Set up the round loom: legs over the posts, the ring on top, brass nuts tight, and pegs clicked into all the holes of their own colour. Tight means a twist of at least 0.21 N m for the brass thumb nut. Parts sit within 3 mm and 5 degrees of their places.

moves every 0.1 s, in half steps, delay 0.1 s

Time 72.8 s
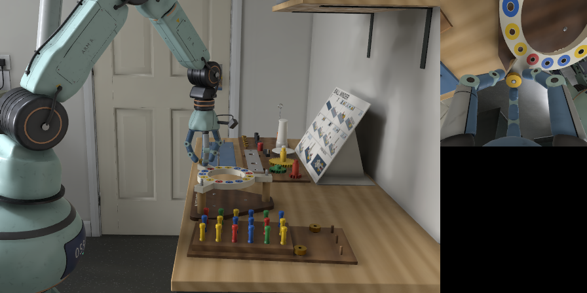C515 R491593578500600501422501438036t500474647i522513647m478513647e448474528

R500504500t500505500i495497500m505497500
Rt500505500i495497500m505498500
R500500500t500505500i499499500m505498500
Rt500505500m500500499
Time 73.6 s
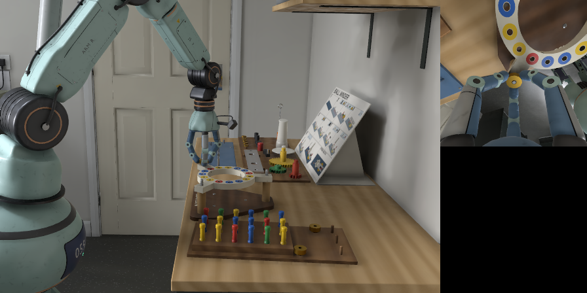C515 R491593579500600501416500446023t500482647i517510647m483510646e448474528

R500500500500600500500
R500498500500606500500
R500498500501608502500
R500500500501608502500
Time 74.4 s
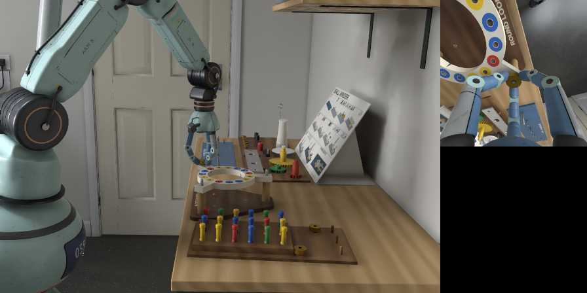C515 R491594578500600501444499583021t500482646i517509647m484510646e448474528

R500498500501606502500
R500498500501608502500
R501498502500608500500
R501498502500608500500
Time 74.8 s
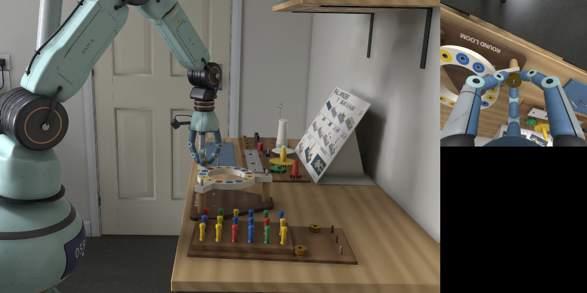C515 R491594578500600501522499598021t500482646i516509647m484510646e448474528

R500498500500608500500i483492491m514489492
R500498500500608500500
R500498500500608500500
R500498500500608500500
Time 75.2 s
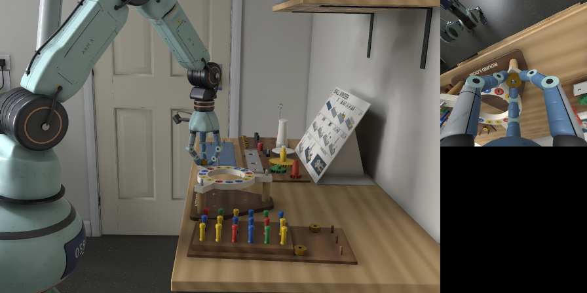C515 R491594578500600500586500552021t500482646i516510647m484509646e448474528

R501498502500608500500
R501498502502608499500
R500498500502606499500
R500498500501606502500
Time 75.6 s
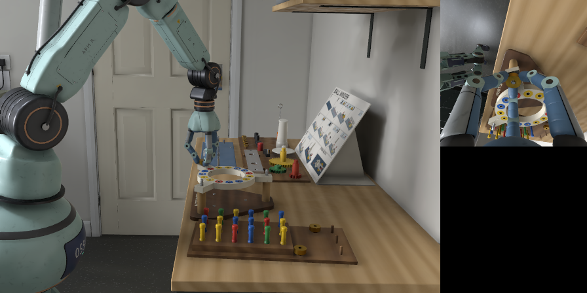C515 R491594578500600500596500472021t500482646i515510646m483509647e448474528

R500498500501608502500t500513493i485490491m516490491
R500498500500610500500
R500498500500608500500
R500498500500608500500
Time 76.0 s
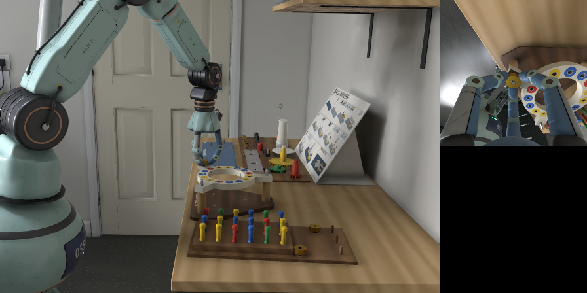C515 R491594578500600501547501411021t500482646i516510646m483509647e448474528

R500498500500606500500
R501498502500594500500
R501498502500576500500
R501498502500546500500
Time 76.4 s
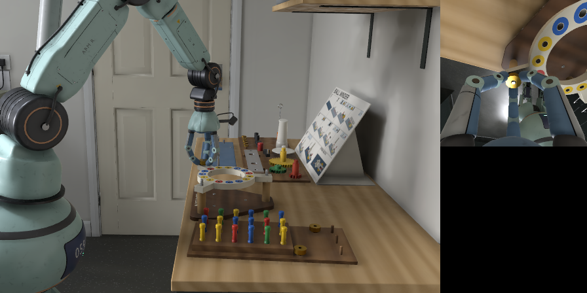C515 R491594578500600501472501404021t500482646i516510646m483509647e448474528

hold
hold
hold
R500496500t500507497i492495496m508494496
R500496500500494500500t500499500i499500500m501500500
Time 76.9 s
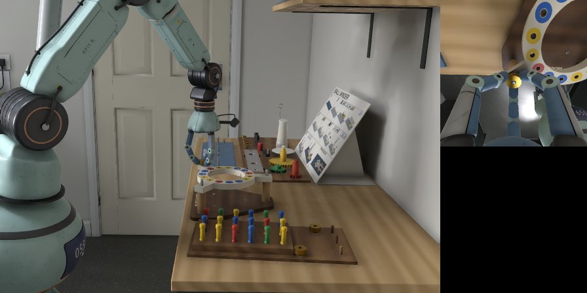C515 R491594578500600501453500412021t500482646i516510646m483509647e448474528

R501496502500468500500t500498500i502501500m498501500
R500496500502438499500t500496500i503502500m497502500
R500498500502414499500t500494500i505502499m495503499
R500500500500400500500i505502499
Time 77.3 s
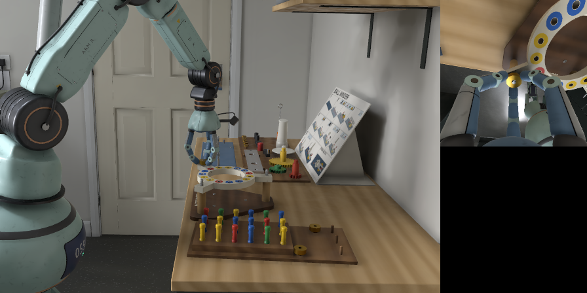C515 R491593579500600501468501405026t500480646i517512647m481510647e448474528

R500502500499394498500i504501500m497502500
R500502500499394498500i502500500m499501500
R500500500500392500500
R500500500500392500500
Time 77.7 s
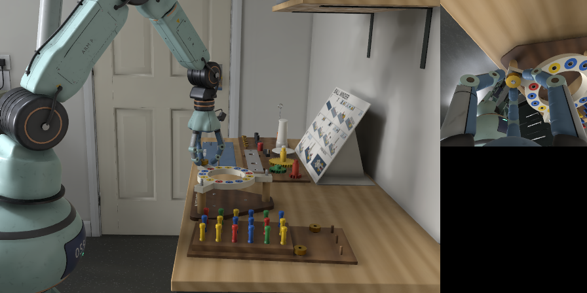C515 R491593579500600501551500414036t500475646i522513646m477513646e448474528

R500500500500392500500
R500500500500392500500
R500500500500392500500
R500500500500392500500
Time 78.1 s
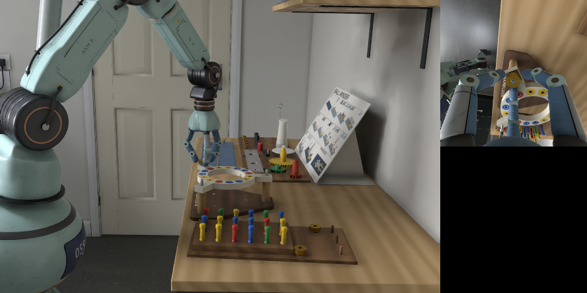C515 R491593579500600501598500478036t500475646i522513646m477513646e448474528

R500500500500392500500
R500500500499392498500
R500500500499392498500
R500500500500392500500
